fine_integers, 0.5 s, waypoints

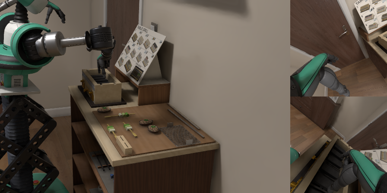R 456 -12 962, 1 -3 -100, 18 98 -2, 70, tips 15 -12 123, 15 103 125, 6 43 74, -10 40 66, -22 40 59. L 364 498 1188, 0 0 -100, -100 0 0, 96, tips 15 12 123, 21 -106 124, 4 -106 125, -13 -107 122, -28 -104 102. Base. Camera -364 -1726 1525, 51 79 -34, 84 -53 5
45621,-1172,96204,2877,31120,-391,7038,1477,-1206,12304,1471,10315,12451,633,4349,7378,-984,4002,6578,-2177,3953,5914,36408,49767,118825,22200,-22217,12,9600,1510,1200,12309,2107,-10567,12423,401,-10621,12529,-1251,-10689,12155,-2812,-10439,10221,0,0,0

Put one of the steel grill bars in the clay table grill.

45927,-11297,99006,2883,31113,-382,4668,1479,281,12451,1476,8382,11632,631,4350,7388,-986,3993,6576,-2159,3956,5921,36385,49742,118879,22220,-22205,0,9600,1510,1200,12309,2107,-10567,12423,401,-10621,12529,-1251,-10689,12155,-2812,-10439,10221,31,8,0
